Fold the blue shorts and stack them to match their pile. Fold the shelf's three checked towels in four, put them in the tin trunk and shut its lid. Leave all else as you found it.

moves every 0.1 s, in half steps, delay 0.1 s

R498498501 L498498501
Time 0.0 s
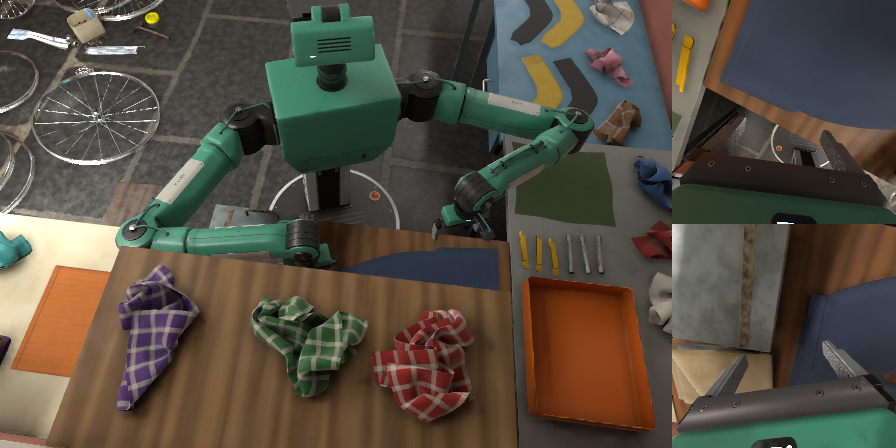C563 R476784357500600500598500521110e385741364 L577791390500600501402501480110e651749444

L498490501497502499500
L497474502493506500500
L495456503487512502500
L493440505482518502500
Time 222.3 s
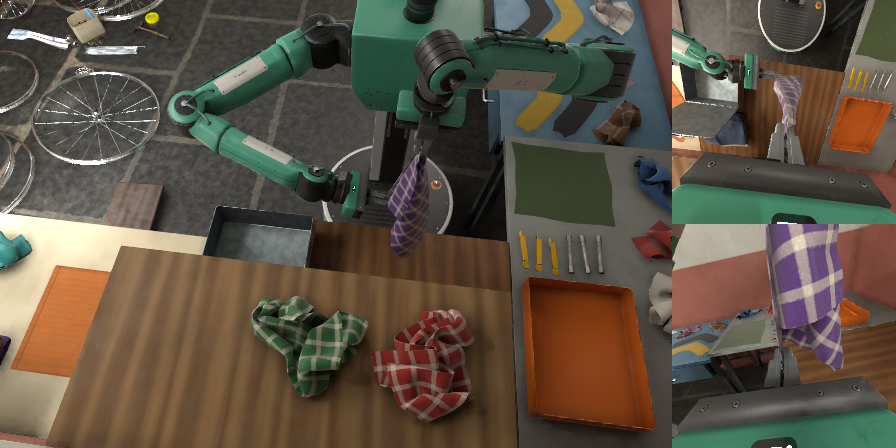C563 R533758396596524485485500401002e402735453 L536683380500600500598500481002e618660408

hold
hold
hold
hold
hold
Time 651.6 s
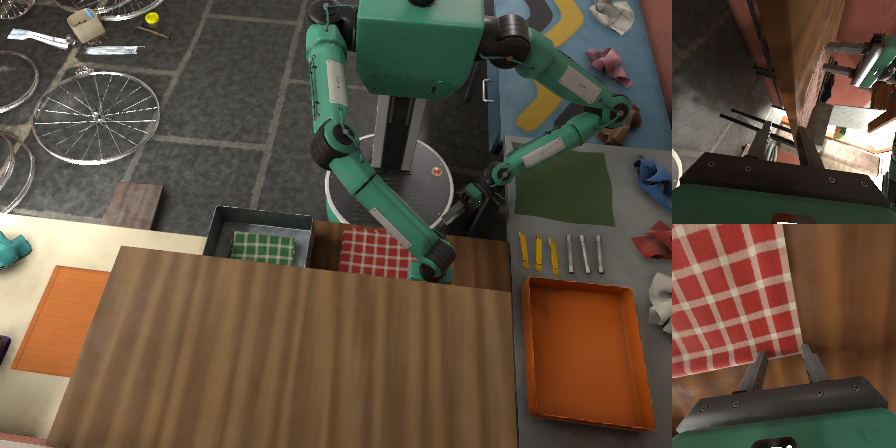C563 R555818359500600500599500485050e494730421 L578821415424537447470407478037e700773483

R499504503
R498504501
R498504501
R498506504
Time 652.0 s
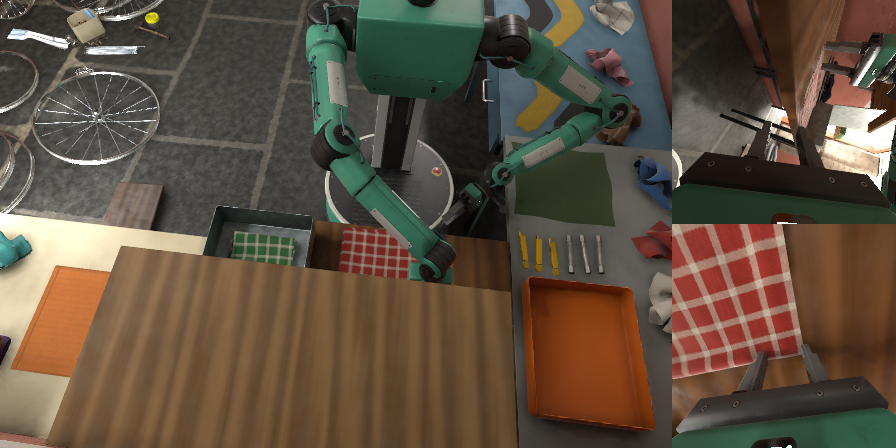C563 R555819359500600500599500485050e494730421 L578821415424537447470407478037e700773483

R498506504
R499504503
R498504504500500500493
L498498501
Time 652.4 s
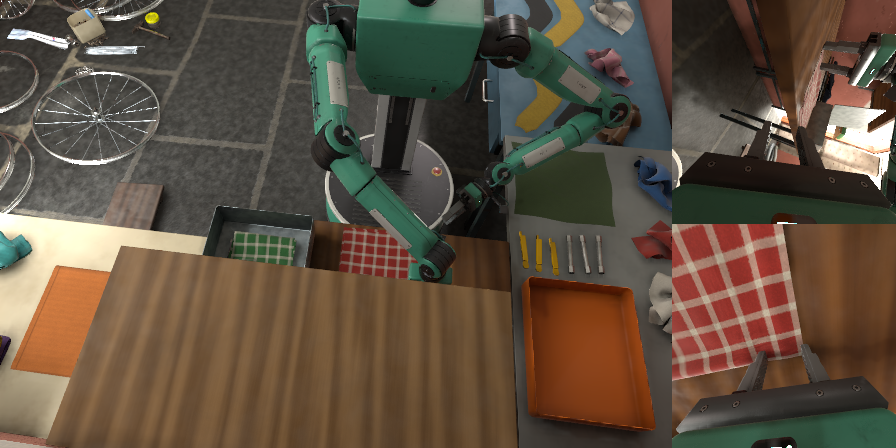C563 R555820359500600500599500485050e495731421 L578821415424537447470407478037e700773483

R495506503500500500490
R493504505
R493504505500500500494
R493504505
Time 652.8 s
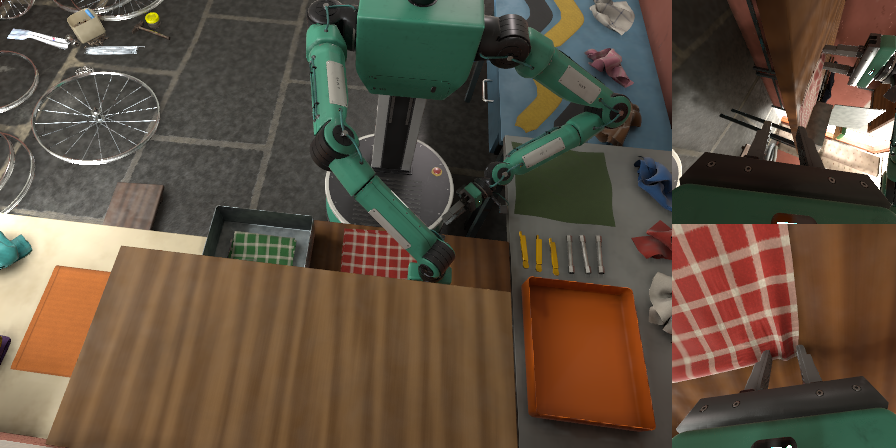C563 R555820360501600500599499485031e494731421 L578821415424537447470407478037e700773482

R493504505500500500494
hold
R495504503499500503494
R493504505
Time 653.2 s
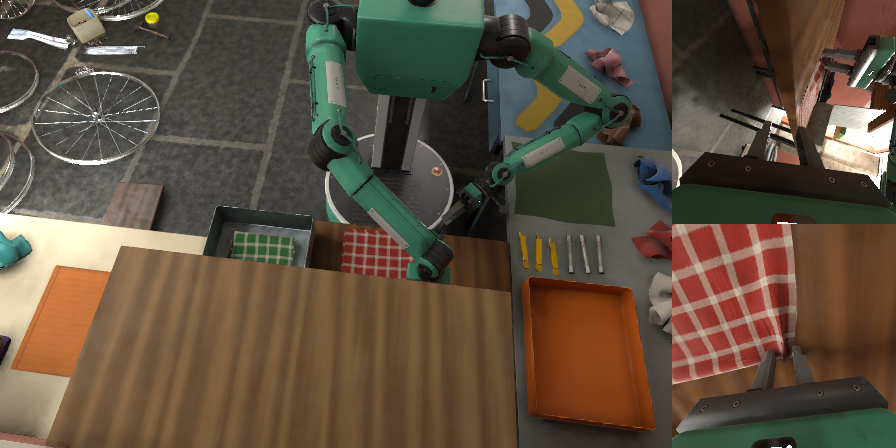C563 R554820360501600500599499484019e493730421 L578820415424537447470407478037e700773482

R493504505500500500493
R493504505
R493504505500500500496
R493504505
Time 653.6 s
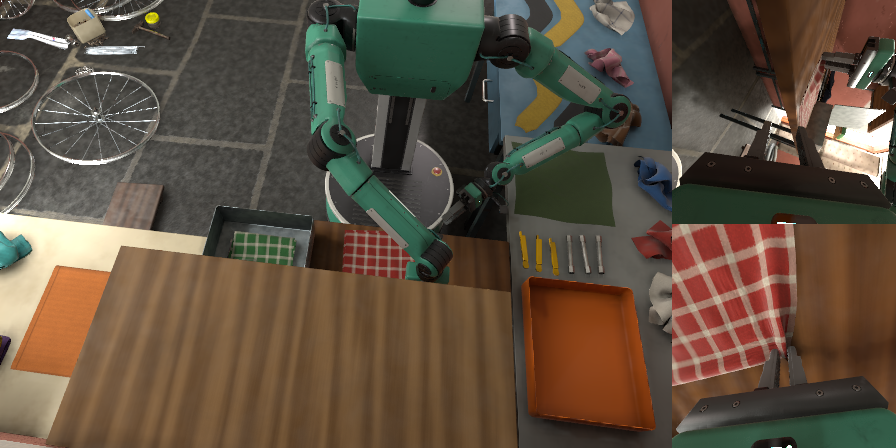C563 R553820360500600500599500484008e492730421 L578820415424537447470407478037e700773482

R493506505500498500495
hold
R495504503
hold
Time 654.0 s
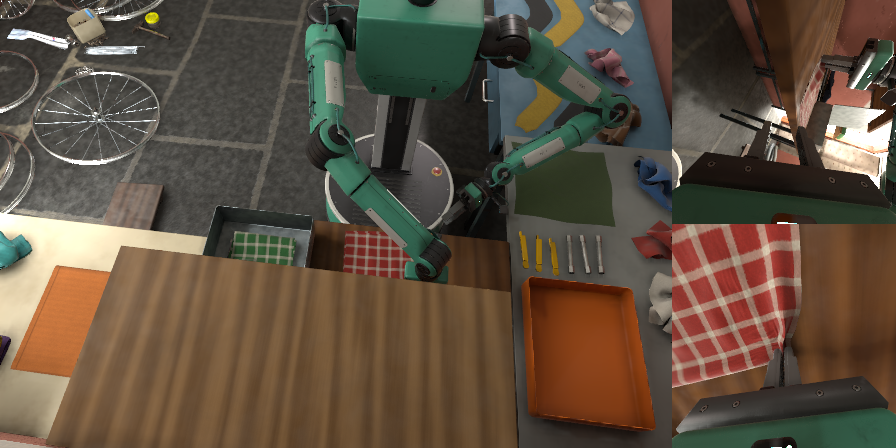C563 R553820360501600500599499485003e491730421 L578820415424537447470407478037e700773482

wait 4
R496502505
R496500508499502503500
R495498511
R496496515
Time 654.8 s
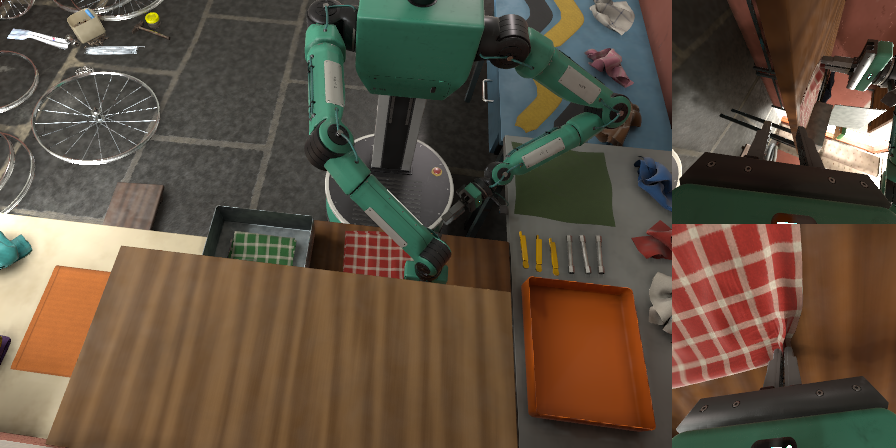C563 R553820361500600500599500484003e491729421 L578821415424537447470407478037e700773482

R498496516
R501496516
R502496518
R502498518
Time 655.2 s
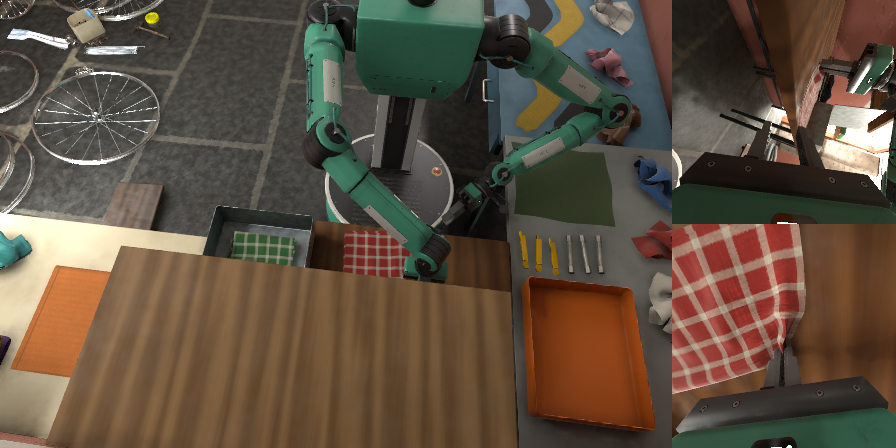C563 R553819364499600500599501484003e489728421 L578820415424537447470407478037e700773482

R501498516
R502498513
R501498509
R500498507
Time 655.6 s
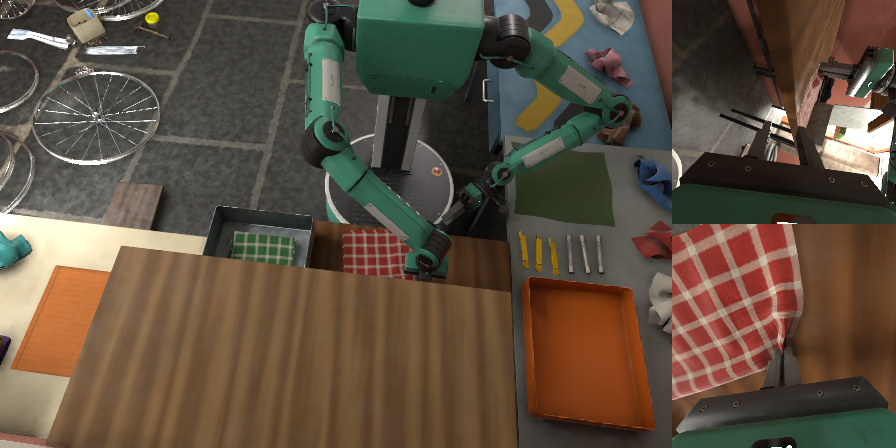C563 R553819367499600500599501484003e488727421 L578820415424537447470407478037e700773482

R499498506
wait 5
R497500502
hold
hold
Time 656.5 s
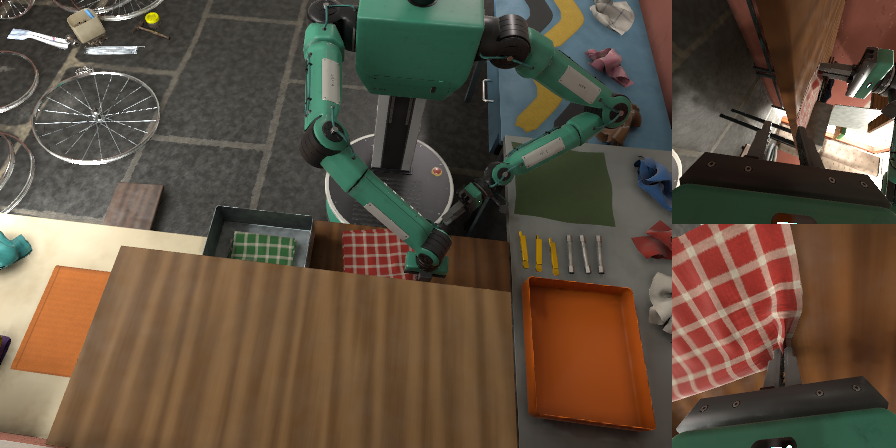C563 R553819367499600500599501484003e488727421 L578820415424537447470407478037e700773482

hold
R499498503 L493500500
R499498506 L488500496
R500498510 L481500494
R498498511 L476500492
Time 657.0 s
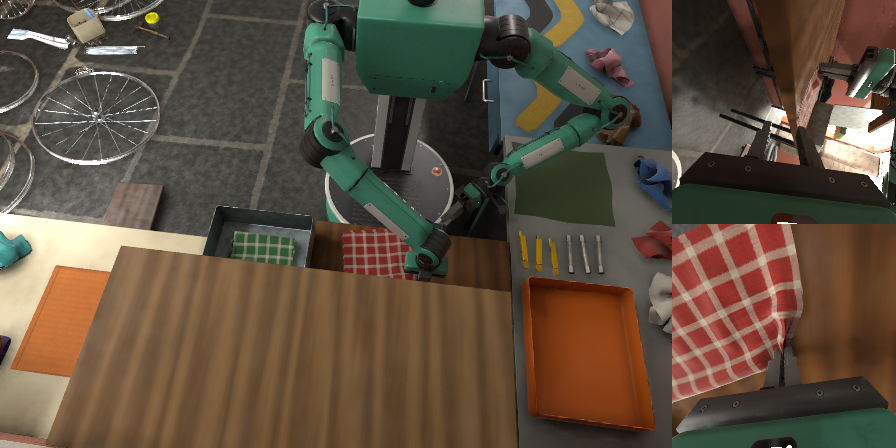C563 R553819368499600500599501484003e488727421 L577821415424537447470407479037e699774481

R500498510 L476500492
R500498510 L480500492
L485500496
R499498506 L489498498
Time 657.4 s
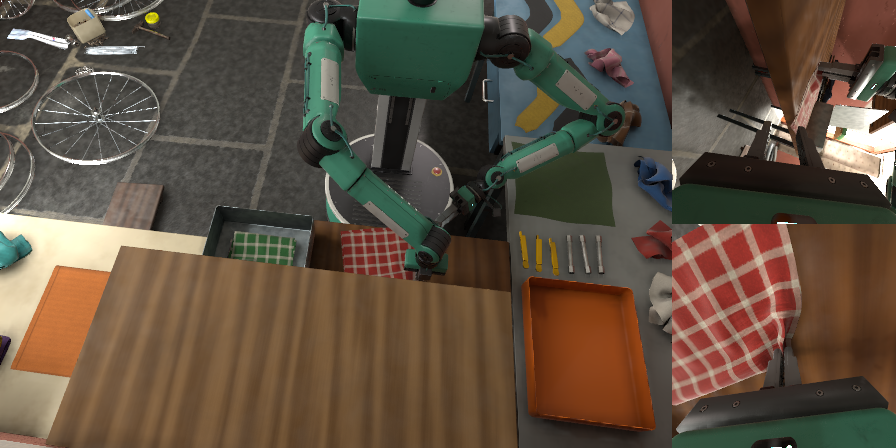C563 R554820370500600500599500484003e487726421 L572821413424537447470407478037e696777478

hold
hold
hold
L492498498
L481498494
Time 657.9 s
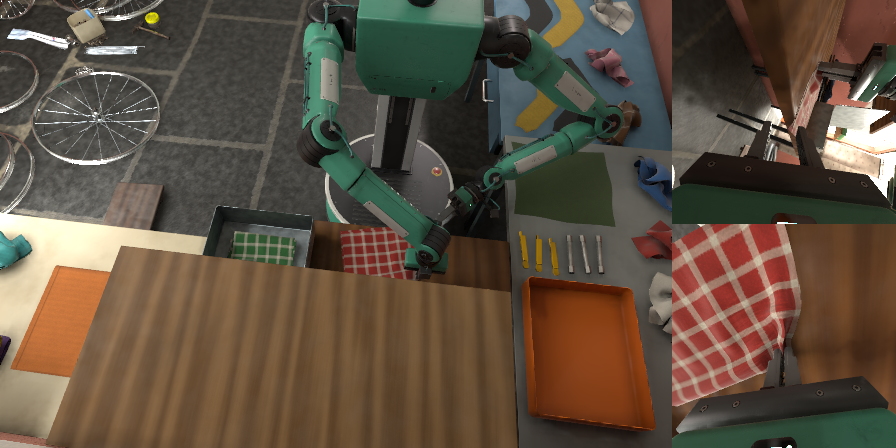C563 R554819370499600500599501484003e487726421 L571821412424537447470407478037e695778477

L473498489
L468498485
L467496486
L472496490
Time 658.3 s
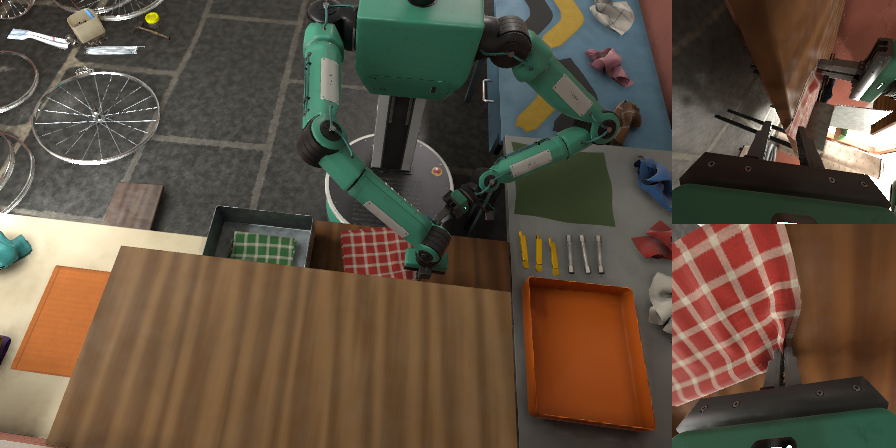C563 R554819370499600500599501484003e487726421 L566821410424537447470407478037e692781473

L478498493
L485498496500500500497
L493496500
L499496503500500500493
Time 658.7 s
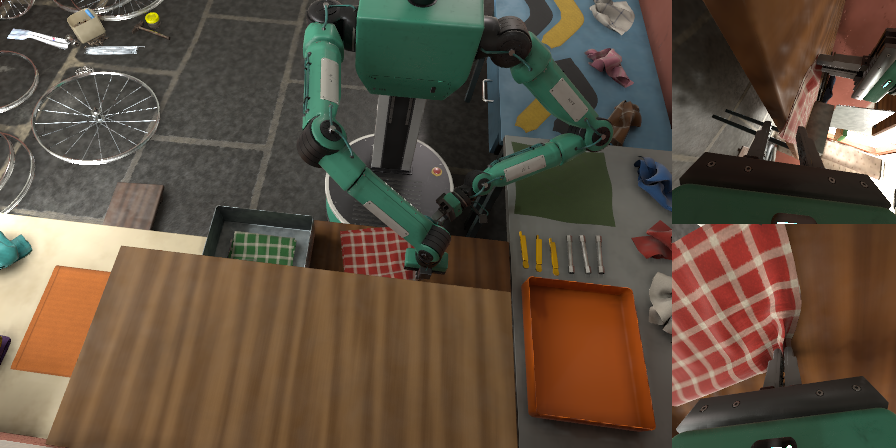C563 R554819370499600500599501484003e487726421 L561821408424537447470407478035e688784469

L503496505
L503496505500500500489
L502496503
L499494503500500500483
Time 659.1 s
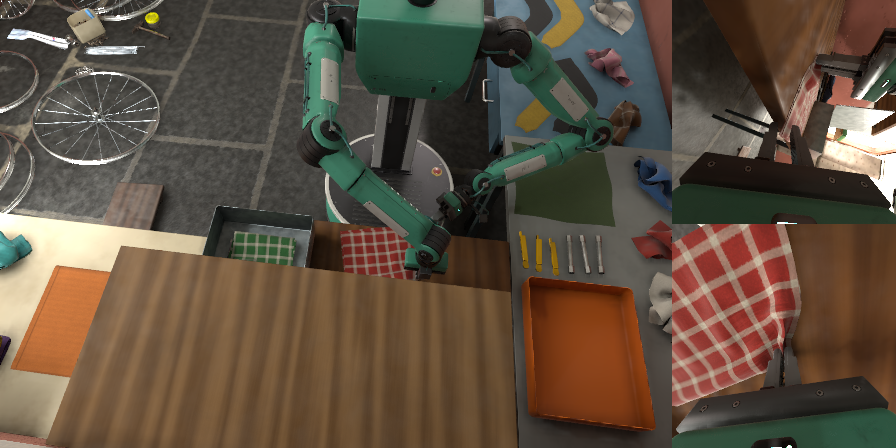C563 R554819370499600500599501484003e487726421 L562820408424537447470407478018e689783469

L499494503
L501498502
hold
hold
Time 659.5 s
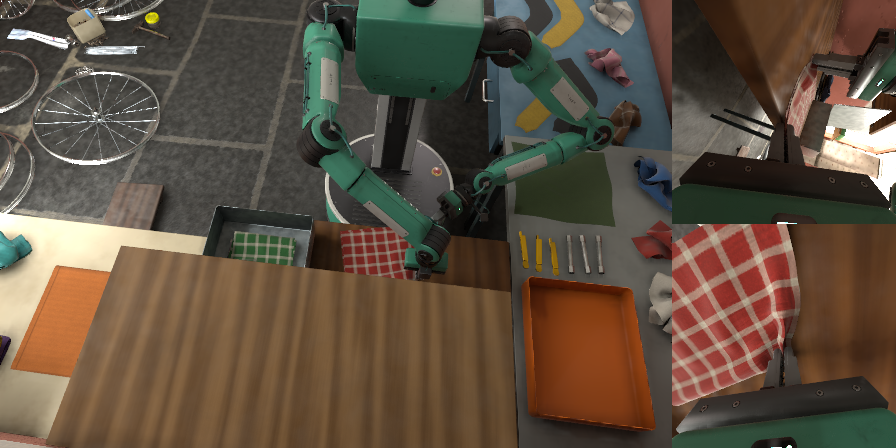C563 R554820370500600500599500484003e487726421 L562819408424537447470407479003e689783469

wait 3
R495496503500496500500 L498496501494502495500e501490487
R492490503500492500500 L498486501489504491500
R488486503500488500500 L496476501482506488500
R486482505500484500500 L494468502477506484500
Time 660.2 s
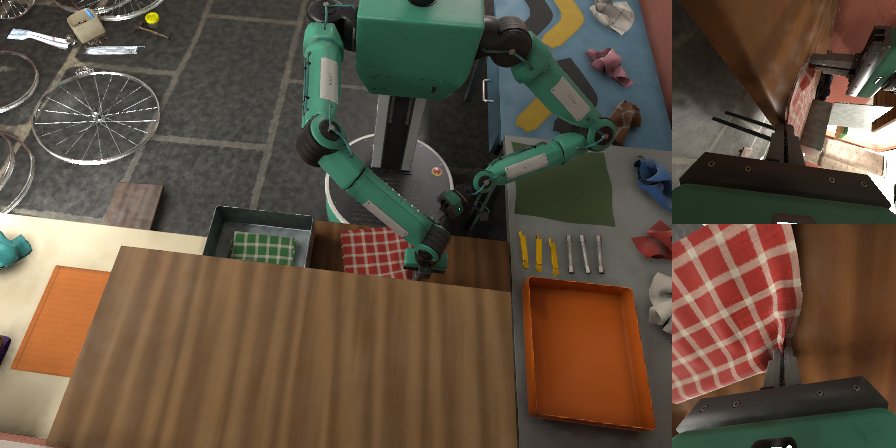C563 R553819370499600500599501487003e486725421 L562818408424537446467407483003e689781468

R485480506499484498500 L493464500478506481500
R485480503499488498500 L491464501481508479500
R488478503500496500500 L490466500489508476500
R489476502501502502500 L490466500494506473500
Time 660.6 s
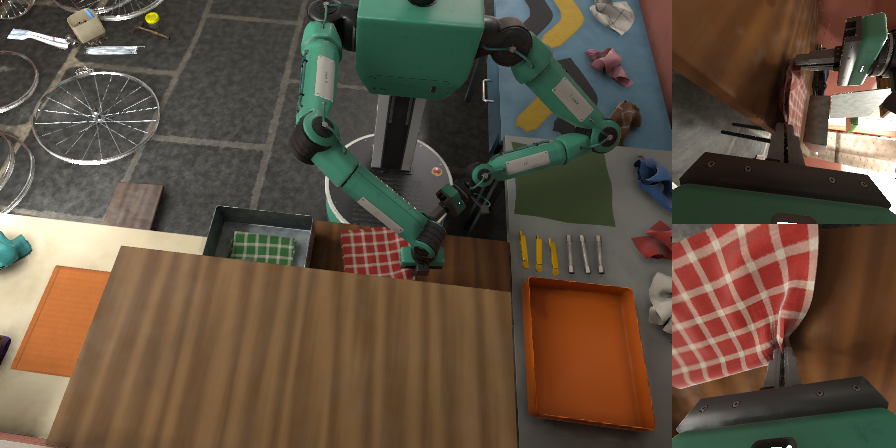C563 R550815371500600500600500497003e482723422 L560811408426538444455411499003e689777462

R489476502500506500500 L488468501496504469500
R491476504500506500500 L489468502497504468500
R491474504500506500500 L489466502500506468500e474462433
R489474502500506500500 L489466502500506468500e471462433
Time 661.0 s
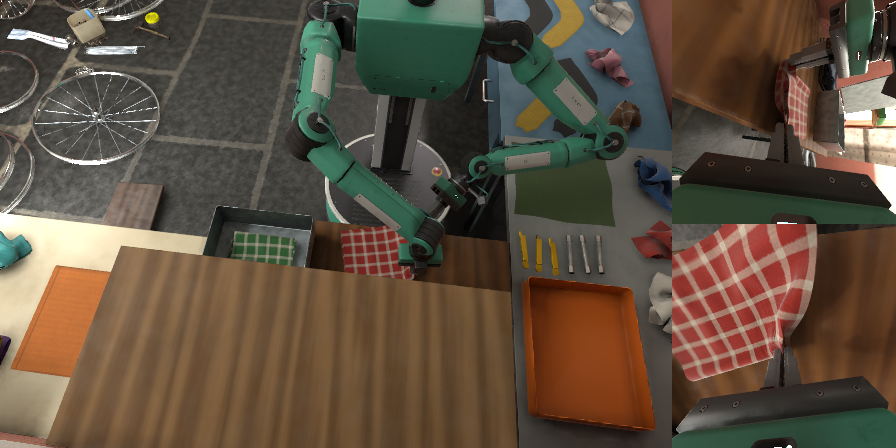C563 R548811371500600500600500494003e479719422 L559804407434551445437422504003e686770450

R489474502500506500500 L488464501497504468500e466470436
R489470502 L487460502496504469500e457472437
R487458502500504500500 L484452501497504468500
R487448502502504499500 L481444501497504468500
